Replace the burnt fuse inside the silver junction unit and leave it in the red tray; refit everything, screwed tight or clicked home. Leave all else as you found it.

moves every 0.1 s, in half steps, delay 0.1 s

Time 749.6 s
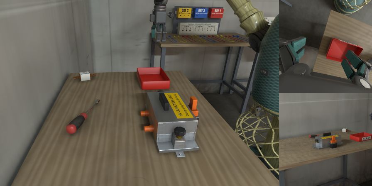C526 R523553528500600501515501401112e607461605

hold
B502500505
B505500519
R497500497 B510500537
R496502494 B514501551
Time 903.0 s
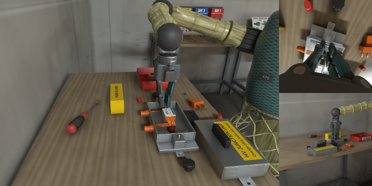C526 R522586414500600499599500514013e525517535

R504500447
R513502458e501500460
R515504486e499504489
R506502529e499504528
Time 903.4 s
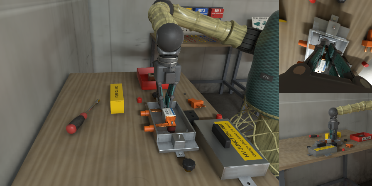C526 R522586407500600500599500514013e525517528

R497502554e499504552
R492500541
R489498512
R494498471
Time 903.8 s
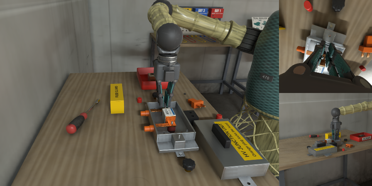C526 R522586414500600499599501514013e525517535

R504500447
R513500455
R518502465e499504483
R516502491e498506517
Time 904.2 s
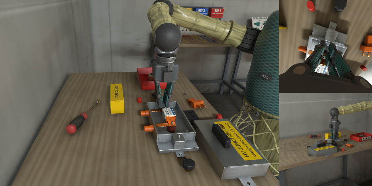C526 R521586412500600502599500514013e525516529

R511502512e498508541
R499500513e498508541
R492498506e498506523
R492498482e498506487
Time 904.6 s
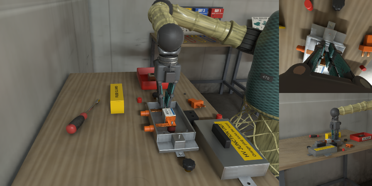C526 R522586412499600502599501514013e525517532

R499500459499502499504e500502465
R507502466e500502476
R503506497499494501500
R495500514497458500500
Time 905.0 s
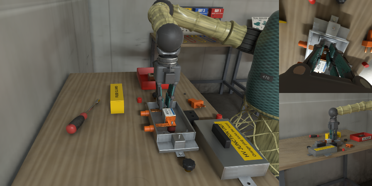C526 R522586407500600501599500513017e525517528

R490498505500426500500e495518506
R497500492500444500500
R500502494500478500483
hold
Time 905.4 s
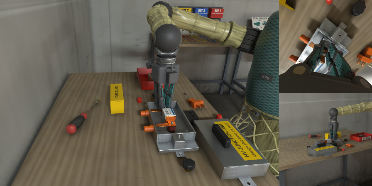C526 R521586408500600500588500548017e524520530

hold
hold
hold
hold
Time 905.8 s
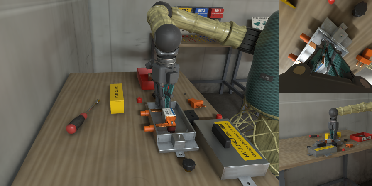C526 R521586409500600500587500550010e524520530

R504500501500542500500e503490500
R510500504500578500500e504482501
R507498501500560500500e504484501
R503498500500524500500
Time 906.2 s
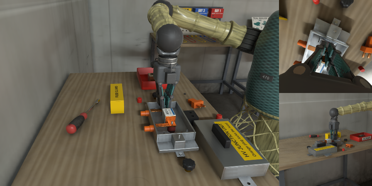C526 R522586409500600500598500518009e525518530

hold
hold
R507498498500544500500e503492497
R513498498500578500500
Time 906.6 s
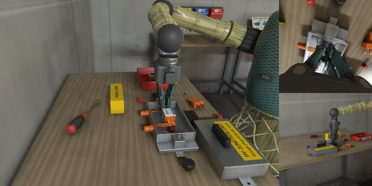C526 R522586409500600500599500510009e525517530

R510498498500560500500
hold
hold
hold
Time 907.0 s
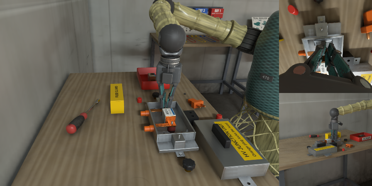C526 R524586409500600500597500477009e526514529

R501498499500502500510
R501498499500502500509
hold
hold
